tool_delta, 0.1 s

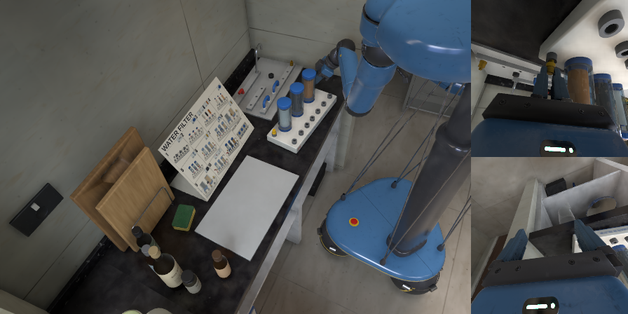R 460 1120 1192, -23 95 19, -62 0 -79, 94. L 202 1135 1279, -58 81 9, -15 0 -99, 13. Base. Camera 1988, -11 79 61, 99 13 0

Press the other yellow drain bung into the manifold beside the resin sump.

R500500500 L507500510500500500487 B500500500
